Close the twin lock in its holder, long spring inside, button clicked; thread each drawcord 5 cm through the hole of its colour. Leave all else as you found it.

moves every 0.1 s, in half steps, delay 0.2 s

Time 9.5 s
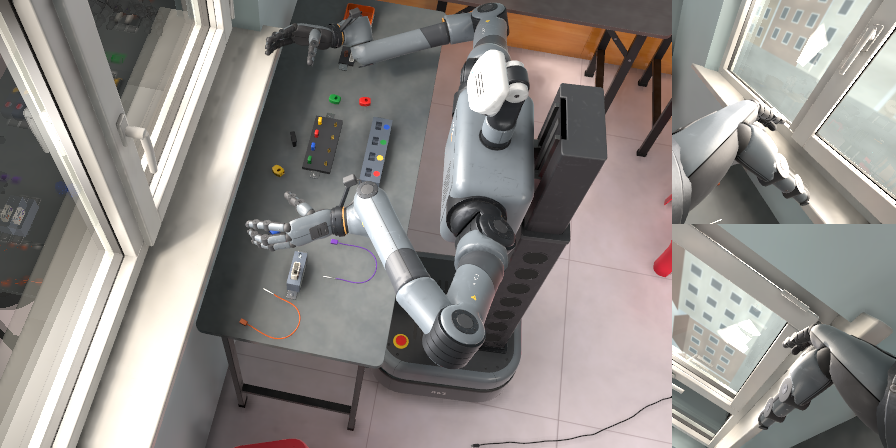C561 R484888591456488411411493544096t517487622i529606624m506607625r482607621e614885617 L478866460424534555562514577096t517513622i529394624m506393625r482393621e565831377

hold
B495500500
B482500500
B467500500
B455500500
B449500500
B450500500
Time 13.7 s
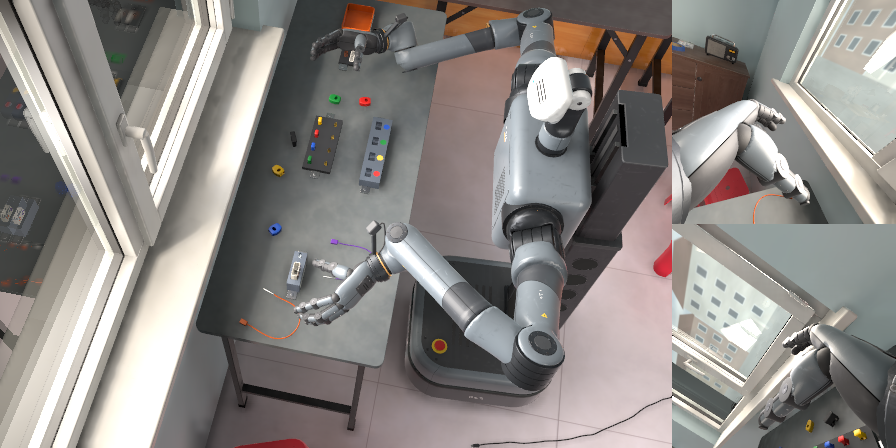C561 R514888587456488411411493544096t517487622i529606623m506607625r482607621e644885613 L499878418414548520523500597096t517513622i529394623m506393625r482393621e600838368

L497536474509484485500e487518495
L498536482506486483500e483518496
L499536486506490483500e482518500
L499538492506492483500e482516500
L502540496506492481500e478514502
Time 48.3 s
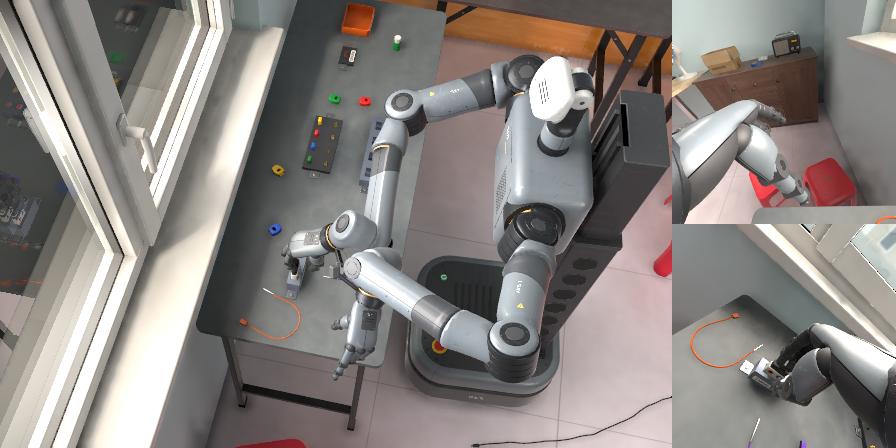C561 R495925458497600500402497520026t516526623i525568625m506568625r487540567e554880537 L515906397459591489488507599069t517513622i529397624m506456576r487460567e590834371

R493452533502492498500 L425514536506498497500t500486502i499513497
R494452543503478506500i500496499m500498499 L418510545508498497500t500490499i499510490
R495474551505470510500i500495499m500496498 L421510552510498497500t500492494i499511486
R494494555505468512500i500495499e504494578 L427516556510498497500t500491488i499511488
R492506555507468511500e508492580 L458526563510500497500t500489485i499510494
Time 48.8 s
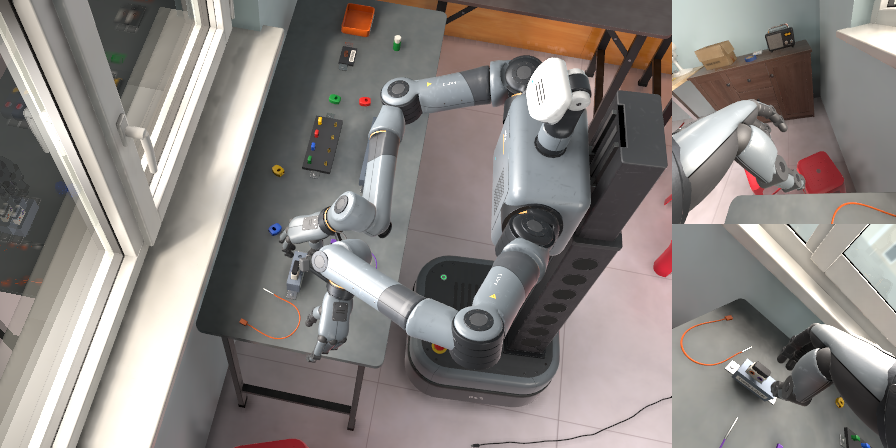C561 R493917468494600502400493504027t516526623i526569625m506569625r487540567e553877549 L495909408462592494486501599039t517494621i527421612m506456575r487460567e572834380

R492508557507468511500 L503532570508500497500t500490489i499510499
R496506557505466512500 L542534572506500497500t500490495i499512500e472502525
R496506557505466512500 L559532568506500499500t500490499i499511500
R494508557505468512500 L565532566506500499500t500489499i499506499
R492508555505468510500 L565534564504500498500t500491499i500503499
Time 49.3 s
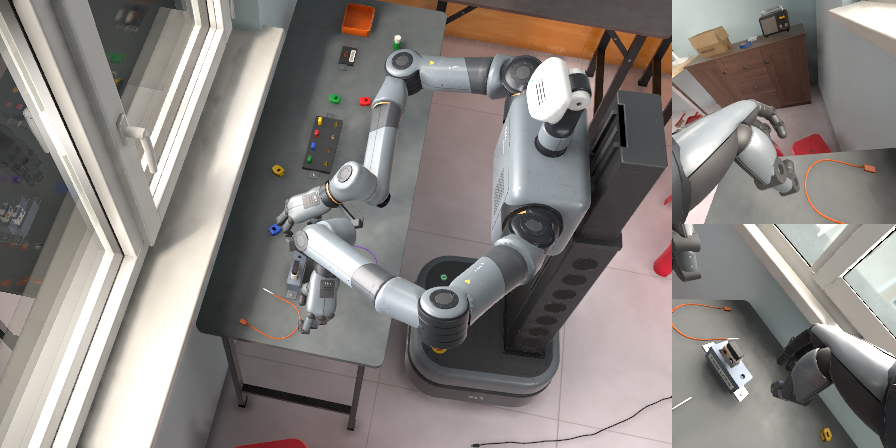C561 R491918484481598504405483473026t516526623i525568625m506568625r487540567e557876571 L500918427464593500486495599014t517477608i525438609m506456575r487460567e560835389

R492508557507466509500 L563536566504500498500t500493500
R492506557505468512500e535484565 L563534566506498497500t500501500i500501500
R494506557505468512500 L561536568506498497500t500498498i499508497m500500498r500500498
R494506557505468512500 L555538569506500495500t500500499i500501501m500500499r500500499
R494508557505468512500 L537544569503500492500t500497500m500500501r500500501
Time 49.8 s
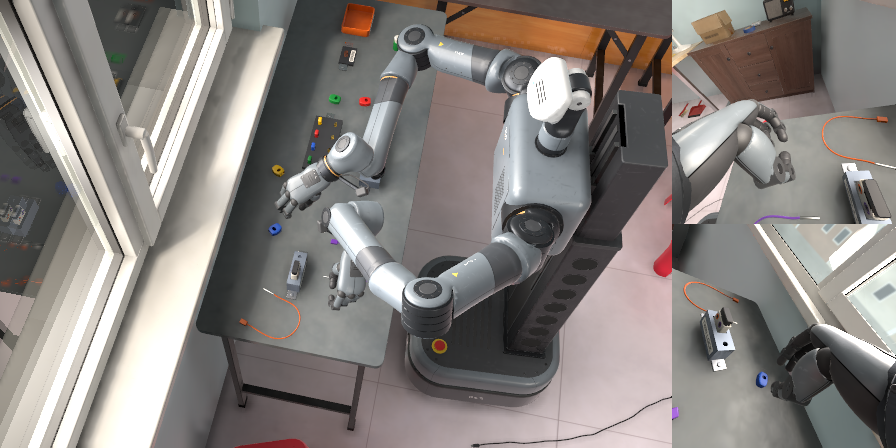C561 R489920497471596503418477447026t516526623i525568625m506568625r487540567e566873588 L515927443465594503485491598006t517471607i525442608m506456575r487460566e553839396

R494508555505468510500 L513544569499500488500t501496499i500501499m500500501r500500501
R493506547505472510500 L500540560499500488500t500498501i500498500
R494504535503480508500 L497532545499500490500
R498502520502488504500 L497520524
R499500506 L499508508
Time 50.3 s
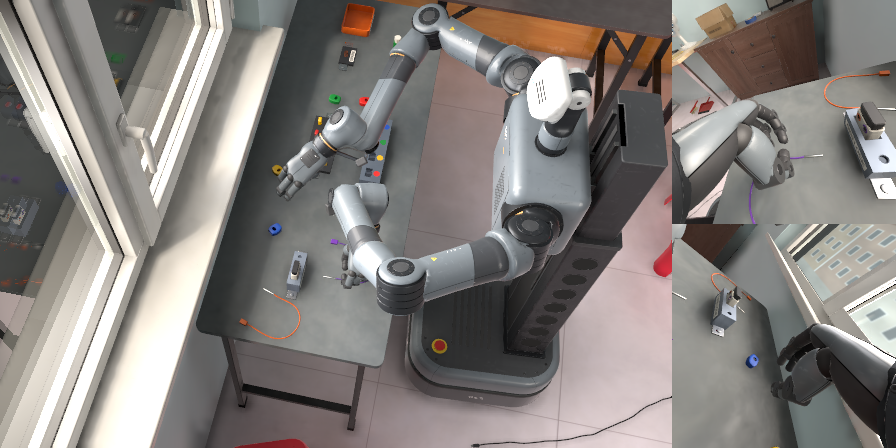C561 R487922511462592498438473426026t516526623i525568625m506568625r487540567e574869599 L520938460475597503484493598003t517467608i525440609m506456575r487460567e543848411

R500500500
hold
hold
hold
Rt500498501i500503501m500498499
Rt500489502i501513502m500488492
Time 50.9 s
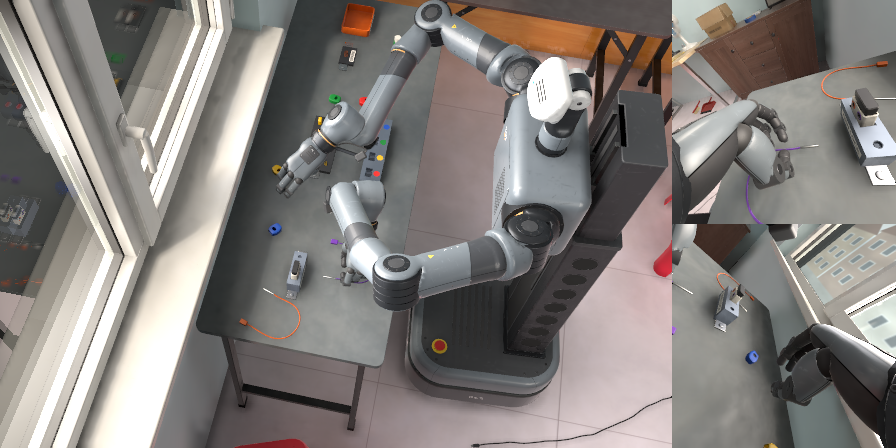C561 R487922511462592498439473426026t516526623i525568625m506568625r487540567e574868599 L520938461475597503484492598003t517468608i525440609m506456575r487460567e542849412

Rt500475501i502526501m500479475
Rt501468498i503529499m500478463
Rt500473497i502523497m500489463
Rt500484497i501512497m500499478
Rm500501489
hold
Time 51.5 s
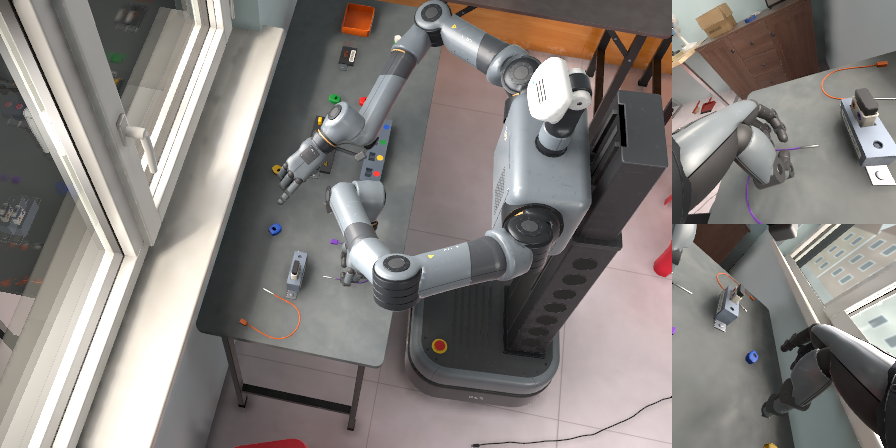C561 R487921511462592498439473426066t517490623i529602625m506543581r487540567e574868599 L520938461475597503484492598003t517468608i525440609m506456575r487460567e542849412

hold
hold
L498502498
L494504499
L492506497500502500500
L492506497
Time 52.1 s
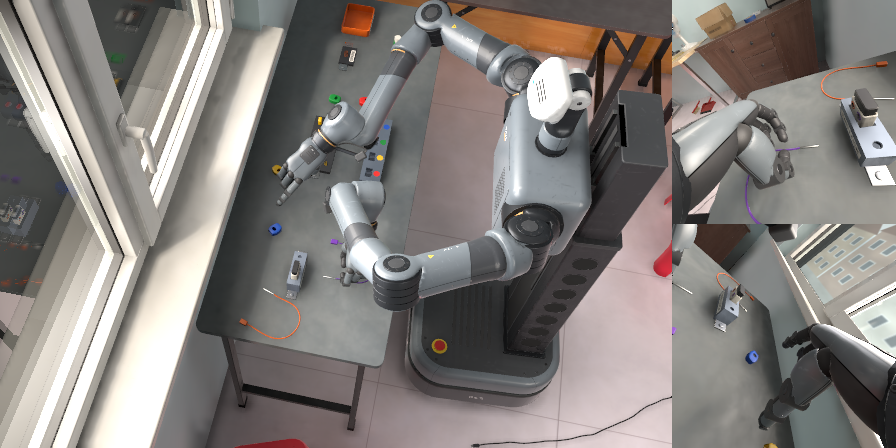C561 R487921511462592498439473426071t516487622i529605624m506544575r487540567e574868599 L519939461475597503484492598003t517468608i525440609m506456575r487460567e542849412

L492506497500502500500
L492506497500502500500
L492506497500502500500
L492506497500502500500
L492506499
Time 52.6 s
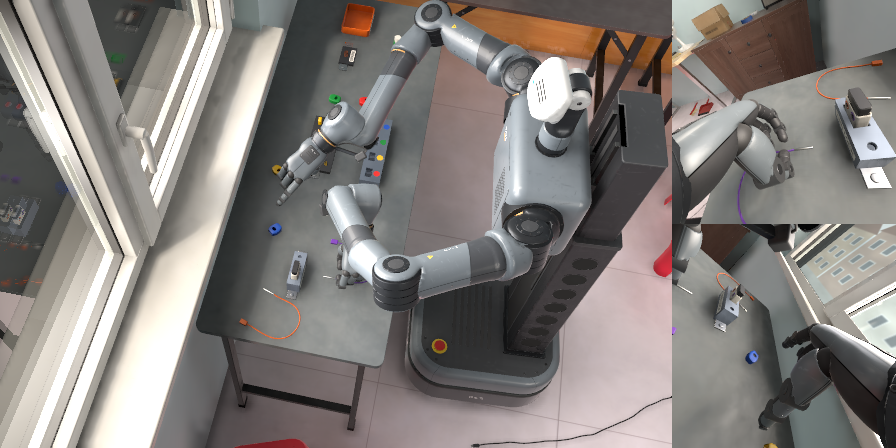C561 R487922511462592498439473426071t516487622i529605624m506544575r487540567e574868599 L516941460475597504486493599003t517468608i525440609m506456575r487460567e542850411

L492506499500502500500
L494508499
L496508498
L498508498
L500510500
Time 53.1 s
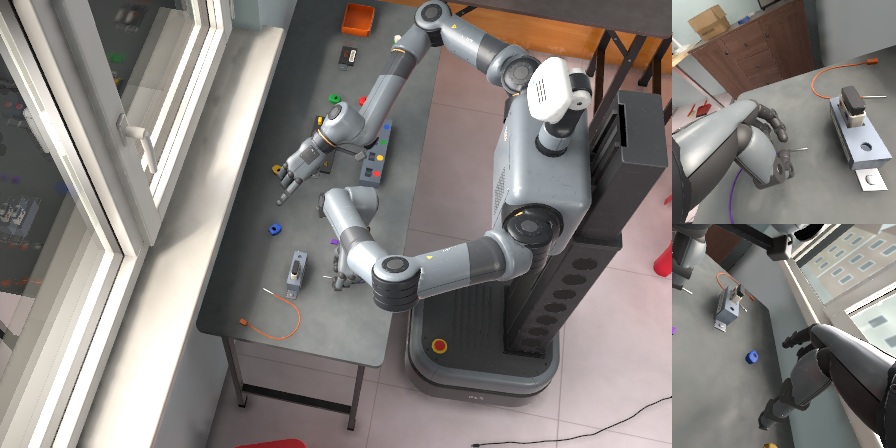C561 R487922511462592498439473426071t516487622i529605624m506544575r487540567e574868599 L515943459475597504487493599003t517468608i525440609m506456575r487460567e542851412

L502512500
L502512500
L500510500
L500510500
L500510500
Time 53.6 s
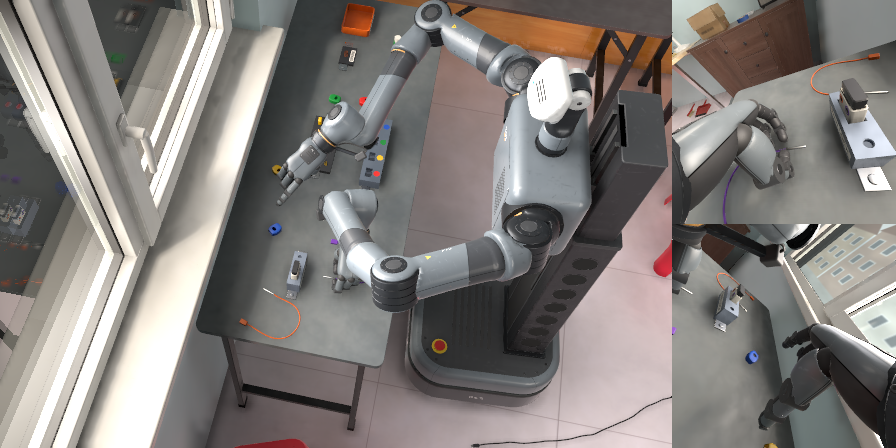C561 R487922511462592498439473426071t516487622i529605624m506544575r487540567e574868599 L515946459475597504487493599003t517468608i525440609m506456575r487460567e542853412

L500510500
L500500500
hold
hold
hold
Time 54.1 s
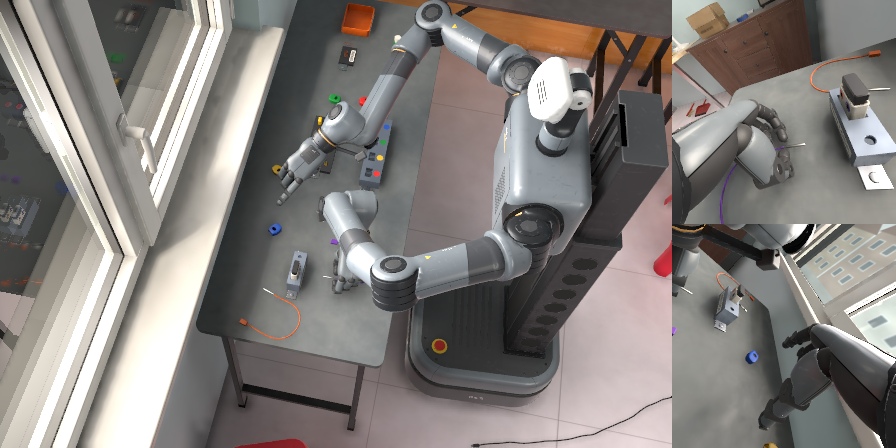C561 R487922511462592498439473426071t516487622i529605624m506544575r487540567e574868599 L515946459475597504487493599003t517467608i525440609m506456575r487460567e541853413

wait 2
Lt500498500i500502500
Lt500495500i500505500
hold
Li500505500
Lt500497500i500505500
Lt500497500i500505500
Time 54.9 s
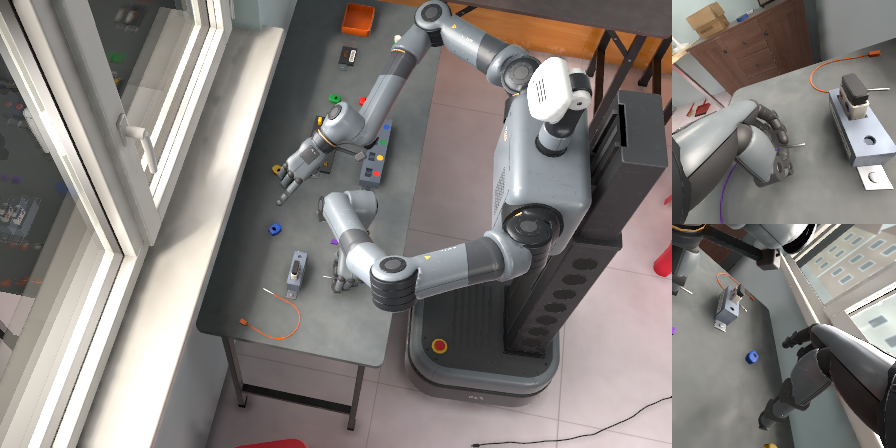C561 R487921511462592498439473426071t516487622i529605624m506544575r487540567e574868599 L515946459475597504487493599000t517463607i525444609m506456575r487460567e541853413

Lt500497500
L500502498t500500499i500502499
Lt501497498i500505497m500500498r500500498
Lt501495497i500506496m500500497r500500497
Lm500500497r500500497
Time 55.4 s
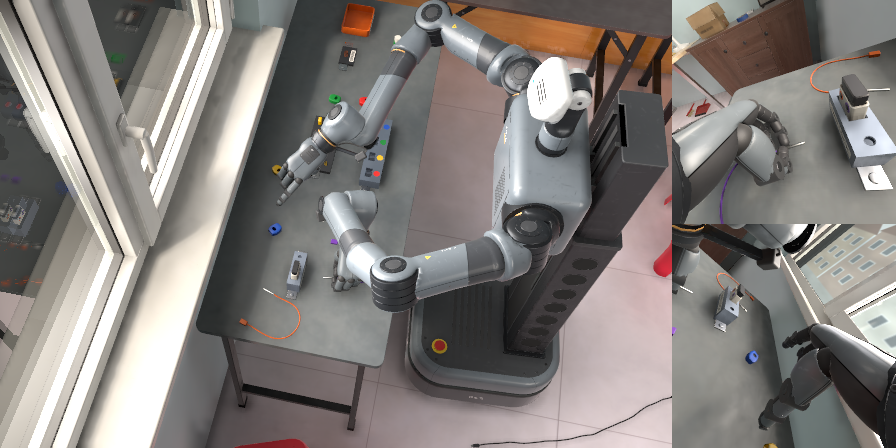C561 R487921511462592498439473426071t516487622i529605624m506544575r487540567e574868599 L515946459475597504487493599000t517462607i524448609m506456574r487460566e542853413

Rt500502501i499494502 L500500500m500500497r500500497
Rt500507502i499488502 L500486500m500500497r500500497
Rt500512502i498485499 L498472500m500500497r500500497
R500500500t500513501i499489497 L494468499506504499500
Ri499491491 L494474497510508497500m500500497r500500497
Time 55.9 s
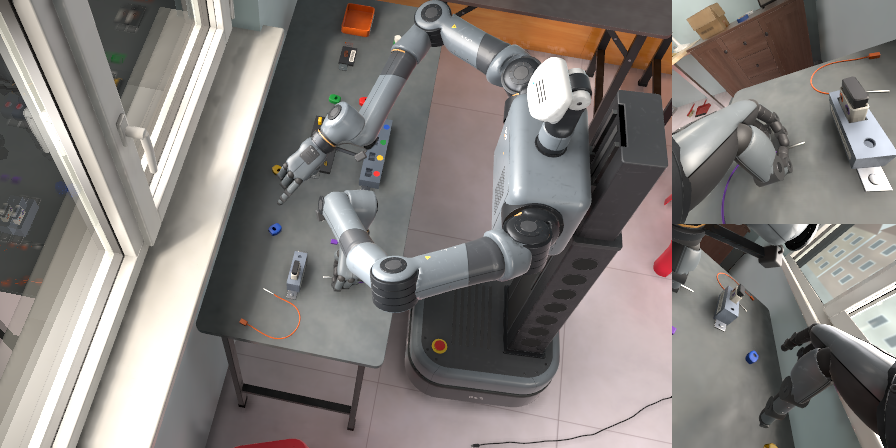C561 R487922511462592498439473426059t516493623i528592625m506544575r487540567e574868599 L515944459475597504487493599000t517462607i524448609m506456569r487460561e542852412

Ri499489485 L487478493518514496500t501495498i500504497m500500497
Rt500503496i499489488 L483482492524518496500t500497499i500503498m500500497r500499498
Rt500508489i499490493 L479482490525518493500m500500499r500498500
R502502500t500512484i499490498 L479484490525518491500m500500501r500499501
Rt500510487i499488499 L479484492523518494500m500500502r500500502
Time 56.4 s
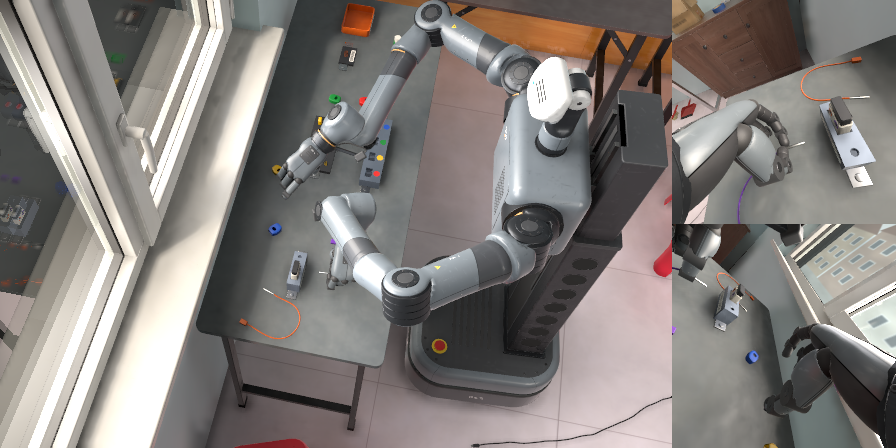C561 R487922511462592498439473426036t517507620i527575609m506544575r487540567e574868599 L511938458480595523499476597000t517462608i524448609m506456565r487459558e548847400

Rt500510493i499493500 L479488494522518496500
Rt500510498i499495500 L474492499514510497500
Rt501512500i500497500 L468496501506504499500
Rt501509500 L475498507
Rt500501500
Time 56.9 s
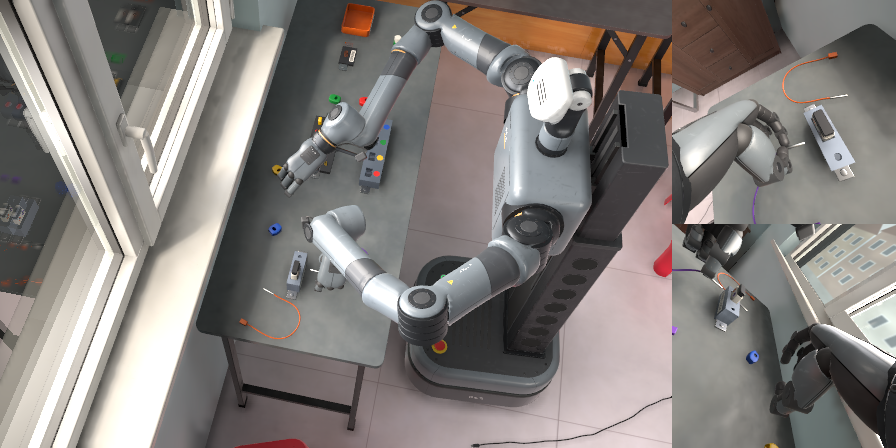C561 R487922511462592498439473426011t517526608i525562609m506544575r487540567e574868599 L504935457487591539509462592000t517462608i524448609m506456567r487459560e553846393

R500500500t500498499i500496499m500500499r500500499 Lm500500501r500500501
Rt499500500i500499500m500499500r500499500 L502498498
Rt500503500i500501500m500500501r500500501
Rt500504500i500502501m500500501r500500501
Rt500501499i500499499m500500499r500500499
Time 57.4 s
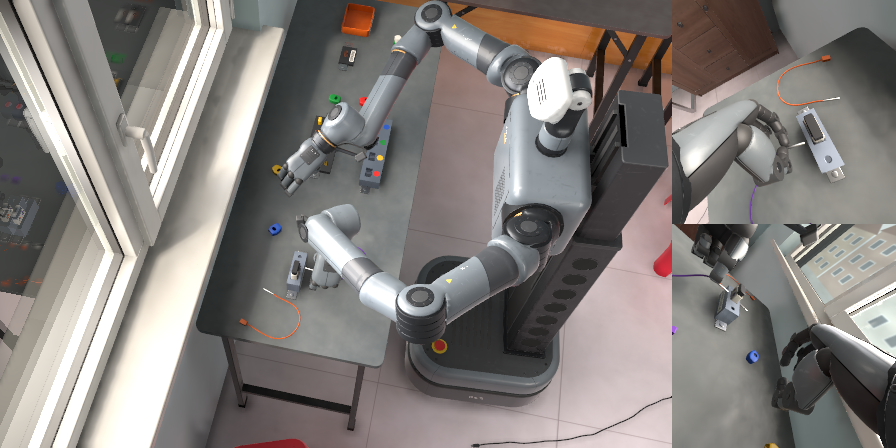C561 R487922511462592498439473426008t517528608i525560608m506543575r487540567e574868599 L503935458487591539509462592000t517462608i524448609m506456568r487459561e553846394

Rt500501500i500500501m500500499r500500499
Rt500501500i500499500
Rt501504499i500496499m500500498r500501498
Rt500501500i500501500m500500501r500500501
Rm500500501r500500501
hold
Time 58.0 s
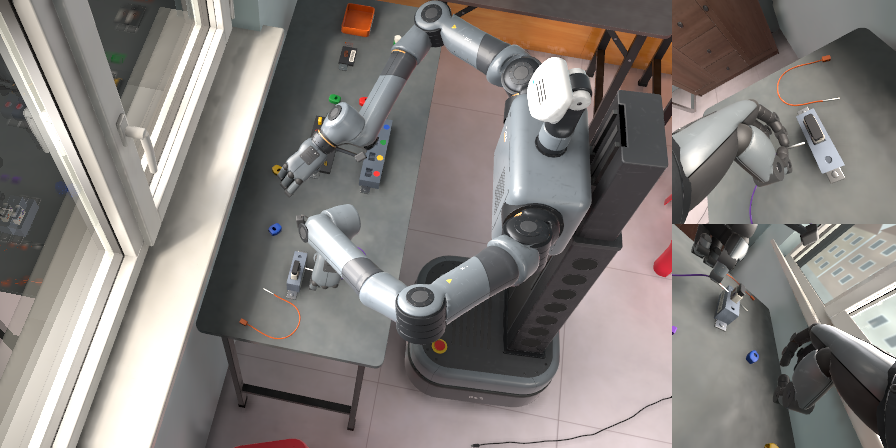C561 R487922511462592498439473426003t518532607i525559608m506544574r487541566e574868599 L503935458487591539509462592000t517462608i524448609m506456568r487459561e553846394

hold
hold
hold
hold
hold
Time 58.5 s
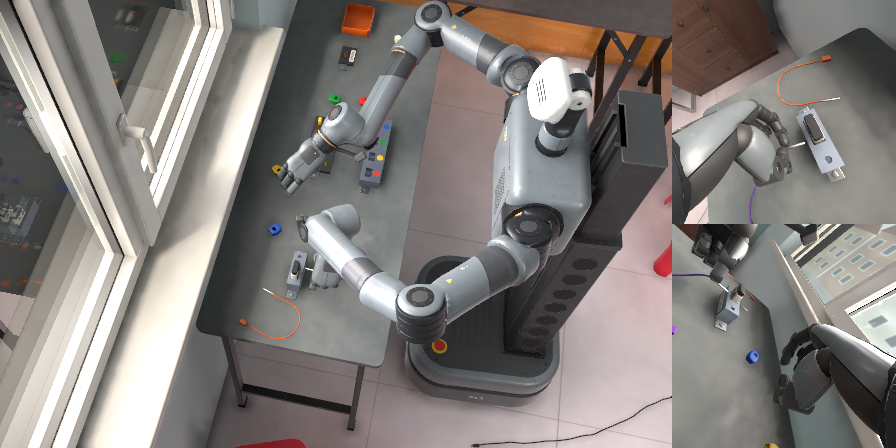C561 R487922511462592498439473426005t518531607i525562609m506544575r487540567e574868599 L503935458487591539509462592000t517462608i524448609m506456568r487459561e553846394

hold
hold
hold
hold
hold
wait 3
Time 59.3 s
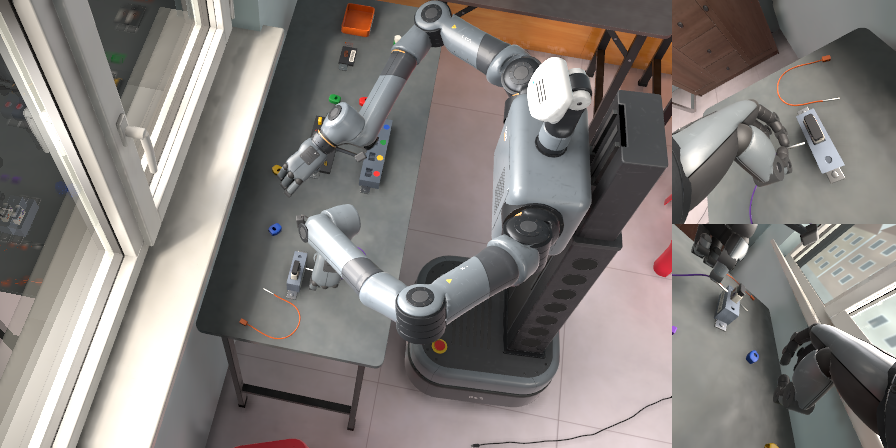C561 R487922511462592498439473426005t518531607i525562609m506544575r487540567e574868599 L503935458487591539509462592000t517462608i524448609m506456568r487459561e553846394

hold
hold
hold
hold
hold
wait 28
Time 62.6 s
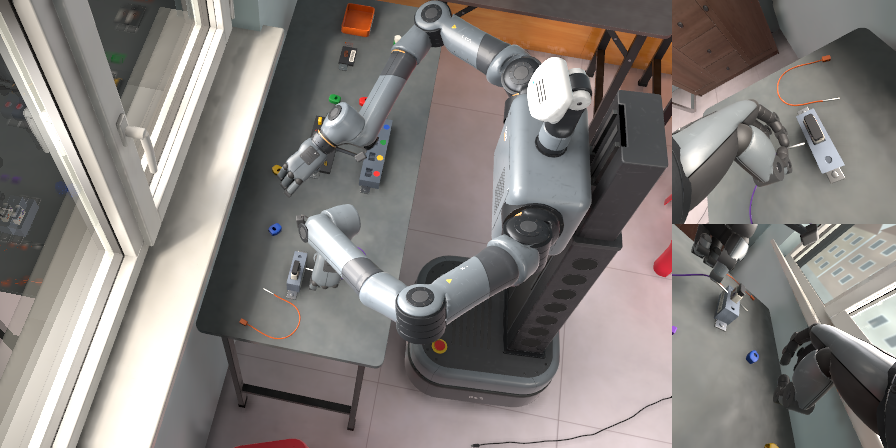C561 R487922511462592498439473426005t518531607i525562609m506544575r487540567e574868599 L503935458487591539509462592000t517462608i524448609m506456568r487459561e553846394

hold
hold
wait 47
L500500500503494506500
L498500500505490514500
L498500500506488517500
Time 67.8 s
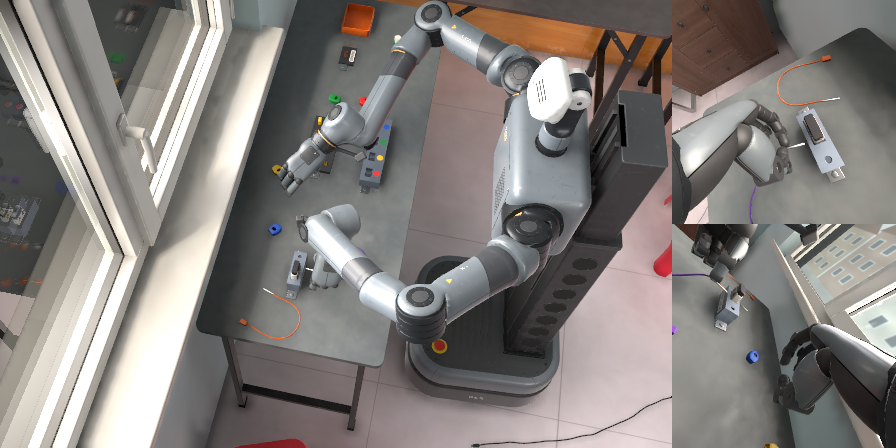C561 R487922511462592498439473426005t518531607i525562609m506544575r487540567e574868599 L503935458485591539508461592000t517462608i524448609m506456568r487459561e553846394

L498500500506488519500
L498502500506490516500
L498502500503494512500
L498500500
hold
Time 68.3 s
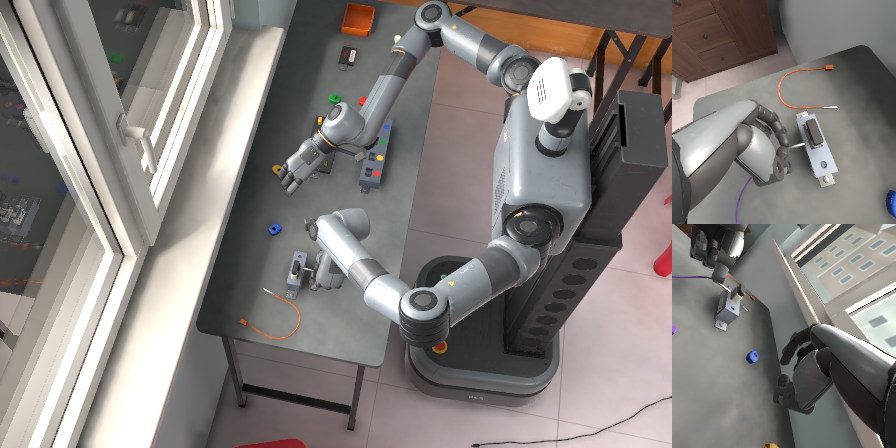C561 R487922511462592498439473426005t518531607i525562609m506544575r487540567e574868599 L502935458469586542506458591000t517462608i524448609m506456568r487459561e554846392

hold
L498500500
L494500501
L492500503
L492500503502498500500
